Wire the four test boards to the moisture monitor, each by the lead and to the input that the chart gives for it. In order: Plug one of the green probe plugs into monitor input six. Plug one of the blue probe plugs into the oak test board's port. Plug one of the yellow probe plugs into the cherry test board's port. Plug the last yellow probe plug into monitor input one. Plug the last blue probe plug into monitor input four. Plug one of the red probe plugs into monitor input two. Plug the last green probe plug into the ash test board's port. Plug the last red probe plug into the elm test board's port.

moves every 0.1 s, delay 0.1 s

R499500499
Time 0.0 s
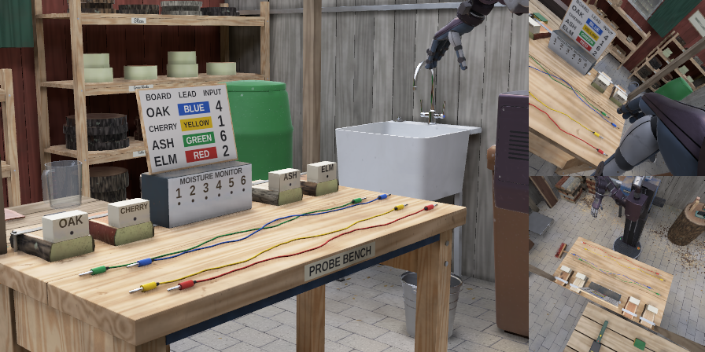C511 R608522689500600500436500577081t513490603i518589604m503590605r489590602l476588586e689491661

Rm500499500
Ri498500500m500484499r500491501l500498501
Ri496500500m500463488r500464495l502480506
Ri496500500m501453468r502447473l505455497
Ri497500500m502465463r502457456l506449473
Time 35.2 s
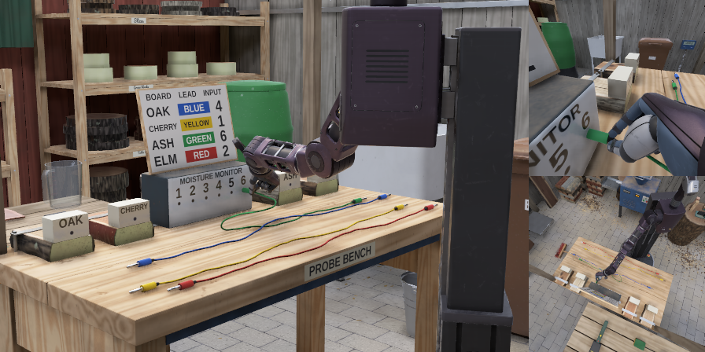C511 R494607739456578546573500569000t507530603i514543605m505537553r492534548l482535543e534569649

hold
R491501505
R492501504
R494501502
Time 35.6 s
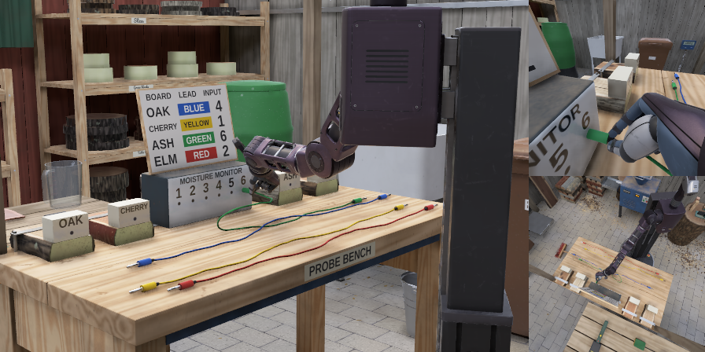C511 R494607739456578546573500569000t507530603i514543605m505538553r491535547l482535543e534570649

R496501500
R498501498
R500501496
R501501496
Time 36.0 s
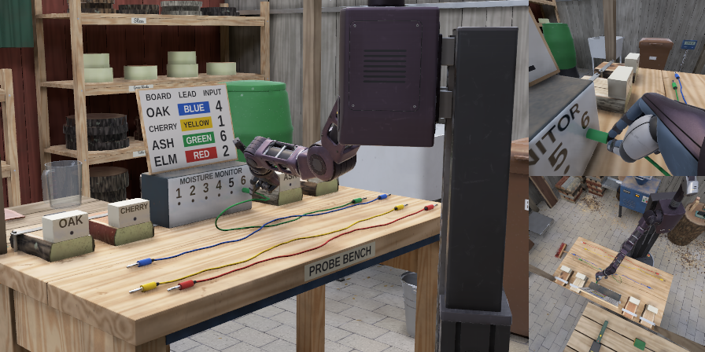C511 R494608739456577546572500569000t508530604i514543605m505538553r491535547l482535543e536571648

R501500495
hold
R501500496
hold
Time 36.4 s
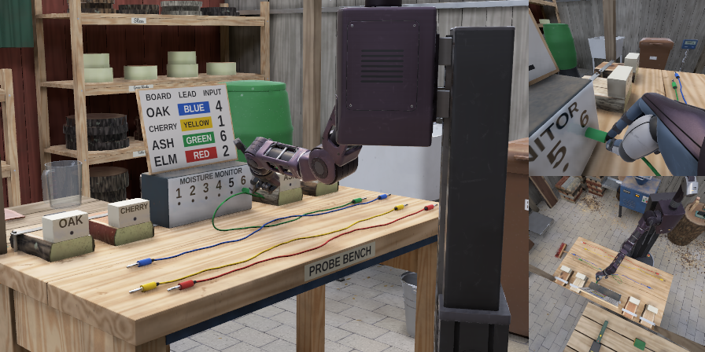C511 R494608738455577546572500569000t510530604i515543605m505538553r491535547l482535543e537572647

hold
hold
hold
hold
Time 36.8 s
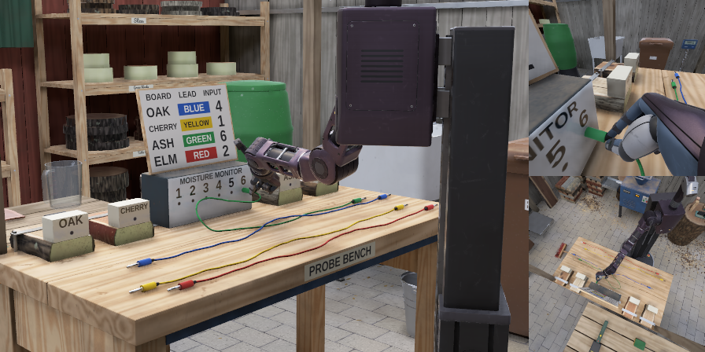C511 R494608738455577546572500569000t511530604i515543605m505538553r491535547l482535543e538572646

hold
hold
hold
hold
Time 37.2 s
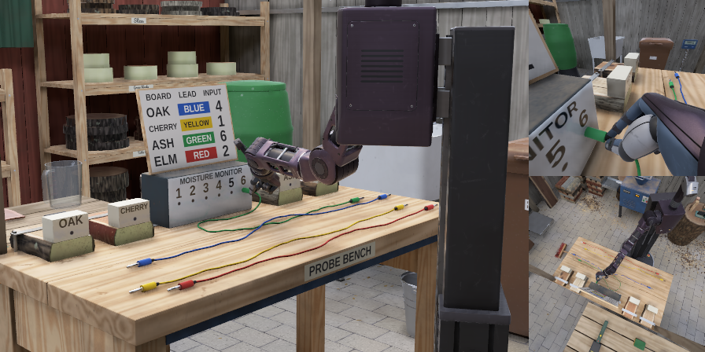C511 R494608738455577546572500569000t511530604i515543605m505538553r491535547l482535543e538572646

hold
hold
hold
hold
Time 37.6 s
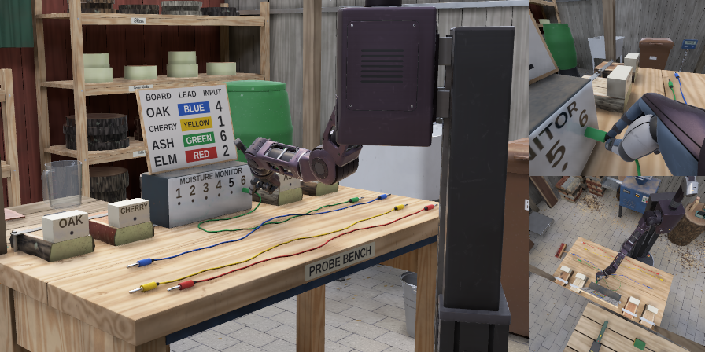C511 R494608738455577546572500569000t511530604i515543605m505538553r491535547l482535543e538572646

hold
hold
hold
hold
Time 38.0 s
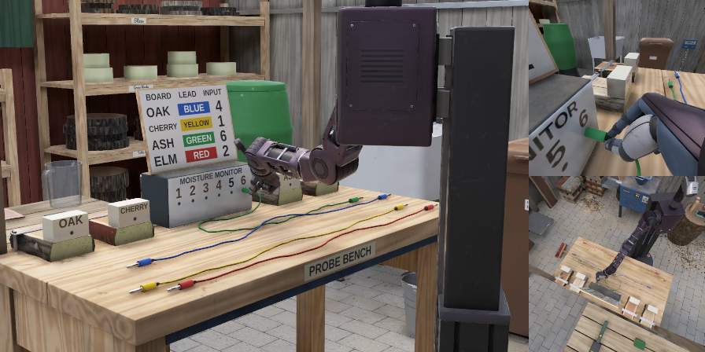C511 R494608738455577546572500569000t511530604i515543605m505538553r491535547l482535543e538572646

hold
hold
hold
Rr500501499
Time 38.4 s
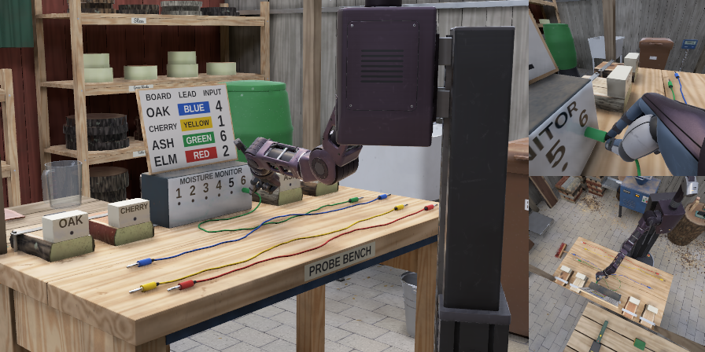C511 R494608738455577546572500569000t511530604i515543605m505538553r491535547l482535543e538572646

R502498496t504519492i503481490m500500501r500500501l500500501
Rt502505498i500498498m500500505r500499503
R503497496t501492500i498513500m500499507r500499507l500499504
R505493494t501489501i498516500m500500505r500499504l501498506
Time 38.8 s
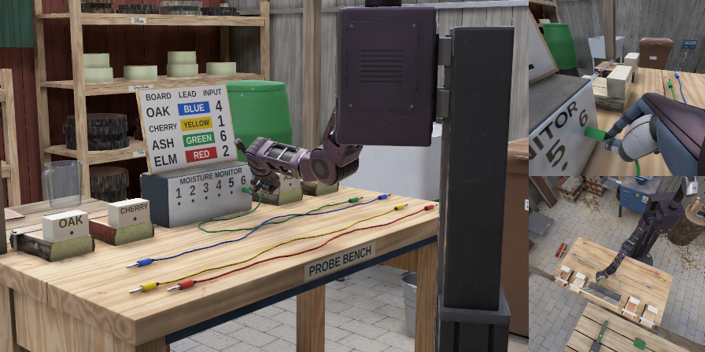C511 R494608738455577546572500570000t512530604i514545605m505537556r491535549l481535544e538572646

R507489492t501488501i499516500
R510482489t500494501i499507500m500500502r500500502
R512476483500498500500m500500502
R502477467500490500500i500499500l500500501e527513487
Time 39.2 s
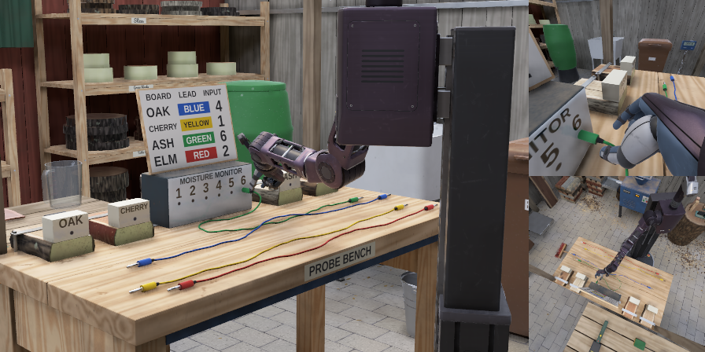C511 R497603735455577546572500570017t513519605i513560605m505537560r491534554l482533549e541574645

R489482452500482500500t500501500m500500501r500500501e530514482
R476491442499475500500m500500501e529513480
R469496439499472500500e525510482
R465500437499470500500e523507485
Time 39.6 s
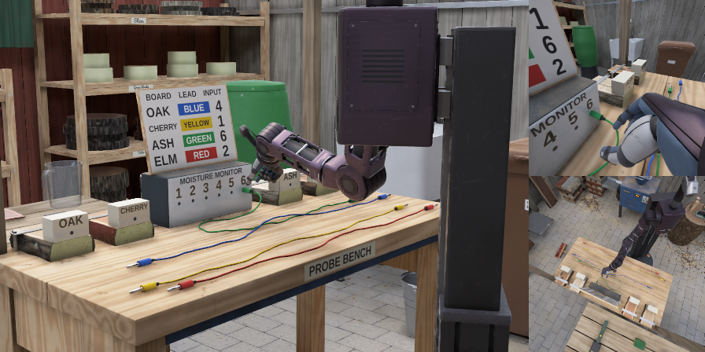C511 R492597717446577533553501585016t512519605i513560605m505537562r491534555l482533550e551579638

R464500437499469500500e520505489
R464500437499469501500e517502494
R464500437499469501500e513500498
R464500438499469501500e509498502
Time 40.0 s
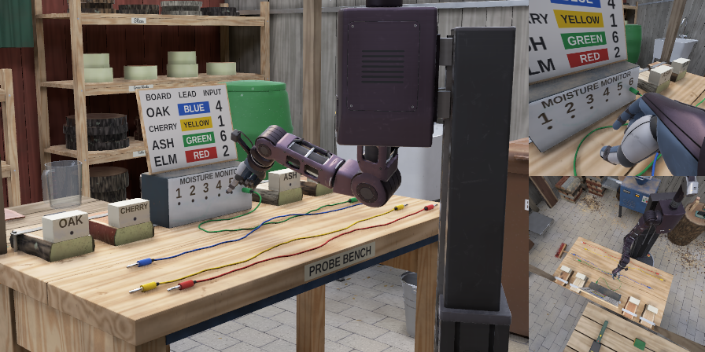C511 R478597693437577509516501599016t512520605i513560605m505537562r491534555l482533550e559582633

R464500438499469500500e504497505
R463500437499469500500e498496508
R463500438499470500500e492496509
R463502439499470501500e487496510
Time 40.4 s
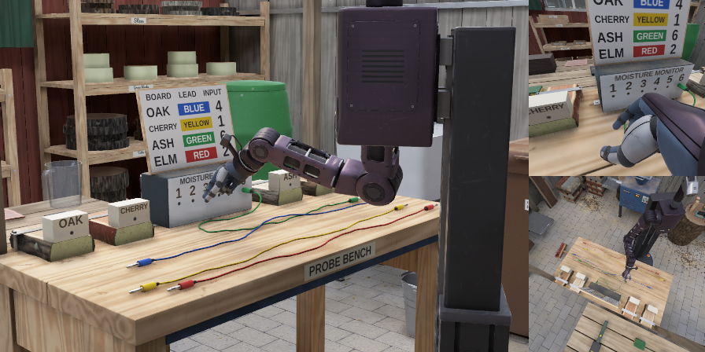C511 R464597668439577484477502597016t512520605i513560605m505537562r491534555l482533550e561581634

R465505441499471501500e484497509
R467512445499475501500e481498505
R470519450499478500500e480500501
R474526457499482500500
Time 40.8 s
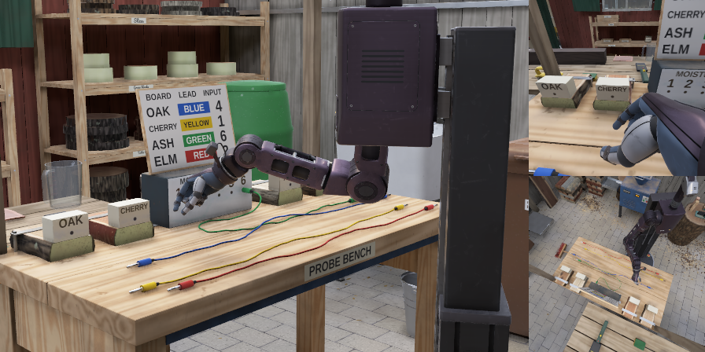C511 R452600646448577463445503583016t512520605i513560605m505537562r491534555l482533550e555580636

R478530463499485500500
R483527471500489500500
R488521479500492500500
R493512488
